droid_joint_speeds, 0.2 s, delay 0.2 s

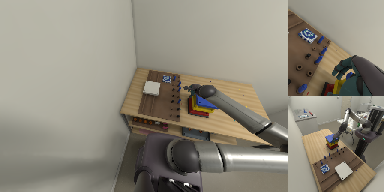R joints 80 73 88 123 68 -54 -120, 507 -97 182, 7 -1 -100, 100 -6 7, 37, tips 15 20 125, 24 74 126, 6 72 125, -10 40 66, -21 39 59. Torso joints 727. Base. Camera 10 167 800, 54 12 -83, 21 -98 0

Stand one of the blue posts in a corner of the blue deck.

[-0.17, 0.27, -0.27, -0.01, -0.48, -0.07, 0.25, 0.73, 0.006, 0.028, -0.010, 0.000, -0.012, -0.005, 0.000, -0.012, -0.005, 0.000, 0.000, 0.000, -0.001, 0.000, -0.005, -0.002, 0.000, 0.000, 0.00]
